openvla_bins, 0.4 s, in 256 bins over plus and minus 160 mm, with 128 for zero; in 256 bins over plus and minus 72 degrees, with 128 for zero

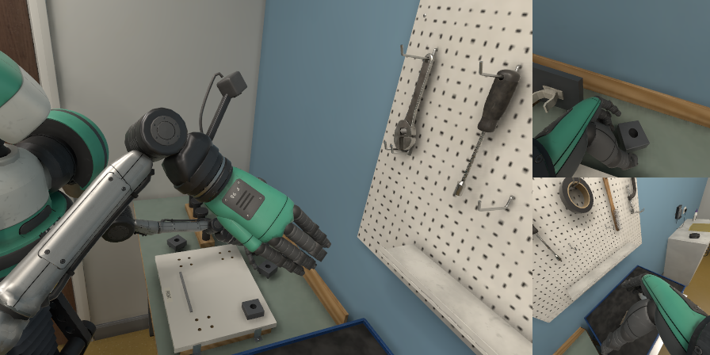R 30 64 511, 32 37 87, 75 46 -47, 96, tips 15 -12 123, 21 106 124, 4 106 125, -13 107 122, -28 104 102. L -12 301 1320, 51 85 -10, -61 28 -74, 52, tips 15 -1 124, 15 -92 125, 6 -43 74, -10 -41 66, -21 -39 59. Base. Camera 852, 11 -89 -44

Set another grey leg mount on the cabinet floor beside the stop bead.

128 128 128 128 128 128 255 128 128 128 128 128 128 128 128 128 128 128 128 128 128 128 136 146 128 128 128 128 70 128 116 128 128 139 128 128 128 128 128 128 128 128 128 128 128 128 128
